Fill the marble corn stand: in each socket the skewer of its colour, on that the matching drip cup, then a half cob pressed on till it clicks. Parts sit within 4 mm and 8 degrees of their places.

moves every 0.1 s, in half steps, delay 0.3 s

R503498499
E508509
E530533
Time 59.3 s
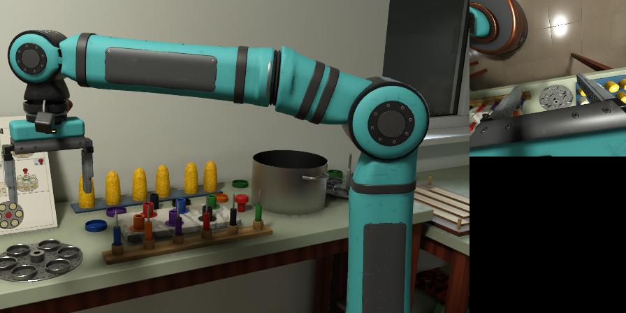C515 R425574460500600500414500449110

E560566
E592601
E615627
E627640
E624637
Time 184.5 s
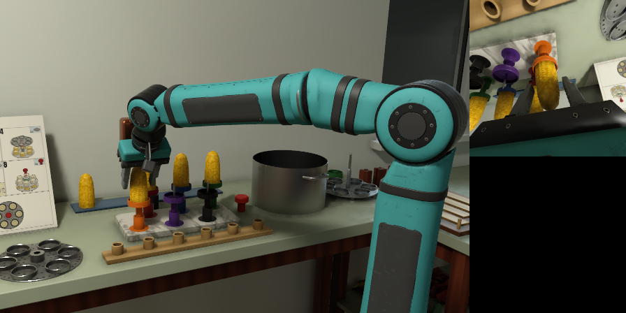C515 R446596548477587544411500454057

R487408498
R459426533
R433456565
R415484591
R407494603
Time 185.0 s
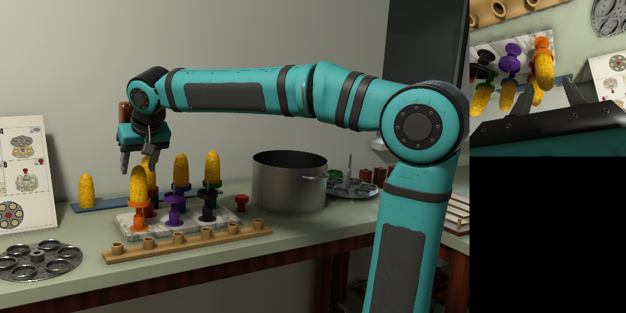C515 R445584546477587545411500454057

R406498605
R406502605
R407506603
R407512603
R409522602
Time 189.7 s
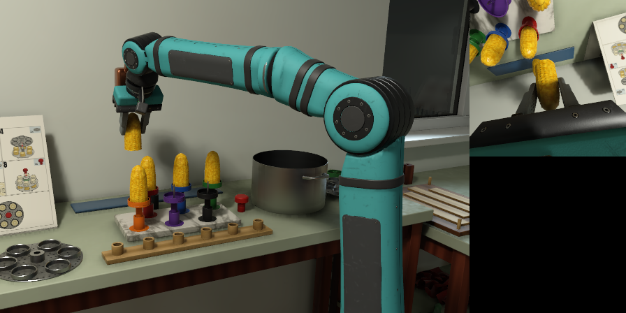C515 R440569571477586545411500454041

R595564446
R567574462
R540568478
R519546489
hold
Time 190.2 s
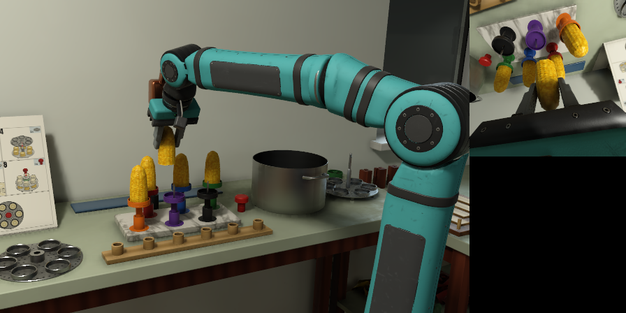C515 R463576559477586545411500454041

hold
hold
hold
R501508498
R501522498
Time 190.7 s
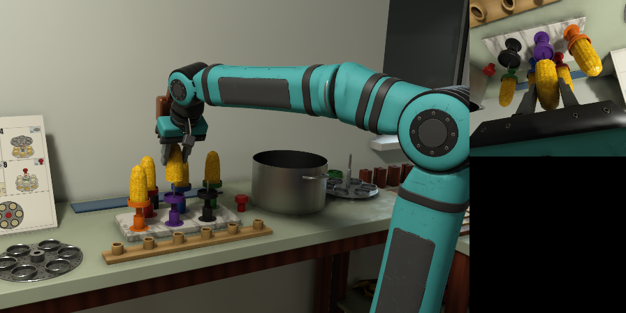C515 R466584557477587544411500454041

R503540499
R502550501
R503552499
R501546498
R501542498
R500538500
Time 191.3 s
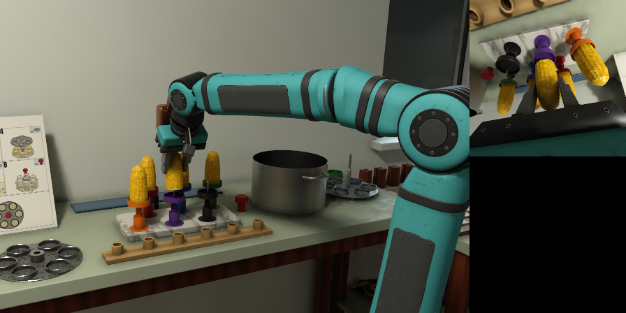C515 R466590557477587545411500455041

R499532502
R502528501
R501528503
hold
R499514502
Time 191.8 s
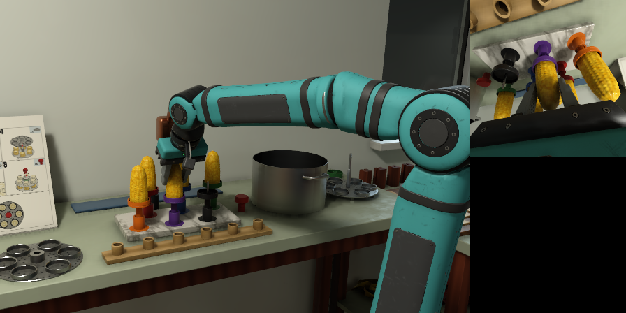C515 R466596557477586545411500454041

R500500500
R500494500
R500488500
hold
hold
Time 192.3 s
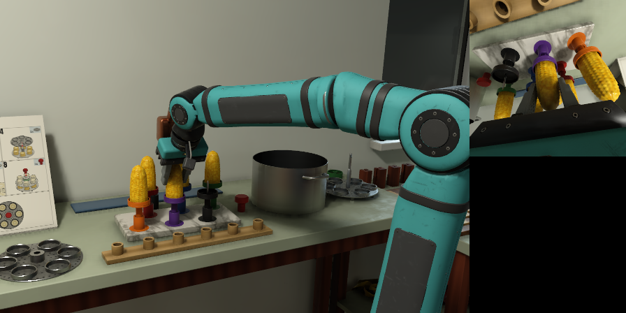C515 R466596557477586545411500454041

hold
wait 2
R503502499
R503506499500500500515
hold
hold
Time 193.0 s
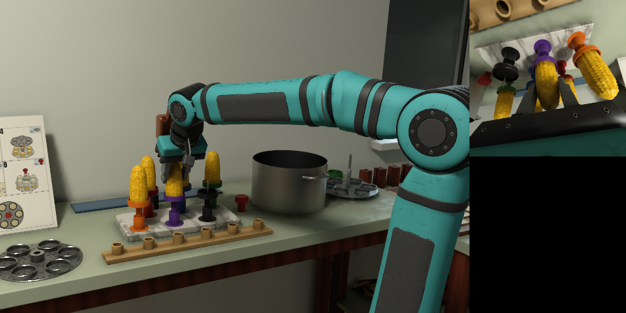C515 R466595557477587544411500454041

hold
hold
hold
hold
R501498498
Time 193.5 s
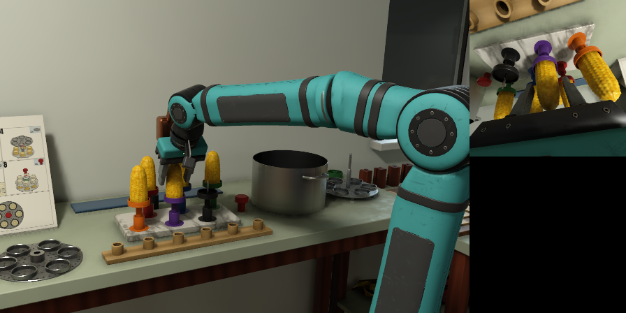C515 R466596557478587544411500454056

R501500498
hold
hold
R501498498
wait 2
R505474489
R508448484
R500416496497502501500
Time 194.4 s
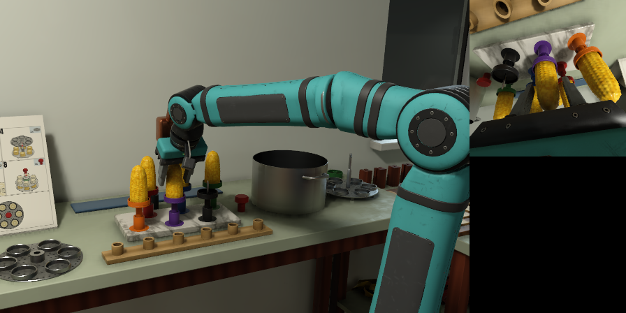C515 R466596557478587544411500454056

R487402520496502500500
R466412559493504496500
R449436588491506495500
R438462610491506496500
R433480619491506496500
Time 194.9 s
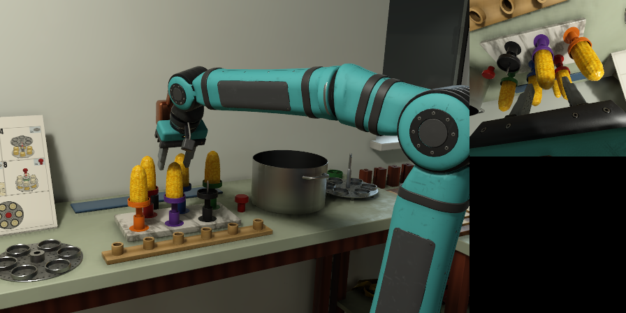C515 R465584558478587543411499455056

R433492621493506497500
R434498621493506497500
R433506621493506497500
R433514619491506496500
R436530616493506497500
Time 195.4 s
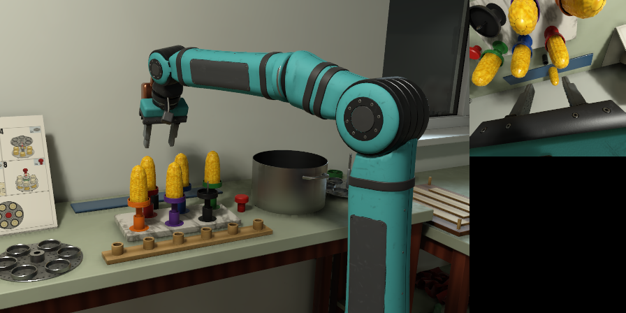C515 R453578579483591538409500459056

R439550611493506497500
R448574593494504498500
R459592574496504498500
R474590548498502499500
R488576525
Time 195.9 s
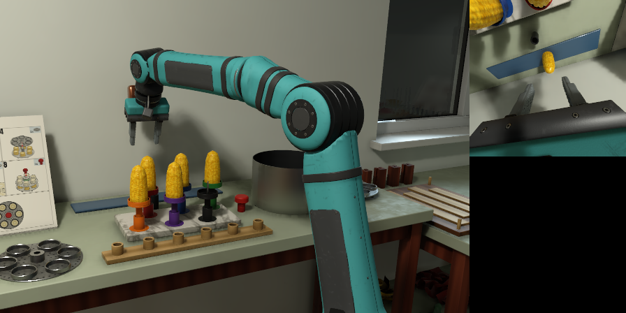C515 R440583603486593533407500463056

R496548509
hold
hold
hold
hold
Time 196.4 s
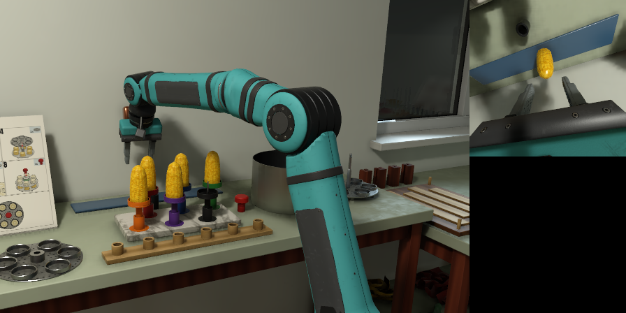C515 R435599611488594532407500464056

R503520499
R503542499
R502568501
R502580501
R503572499
R503556499
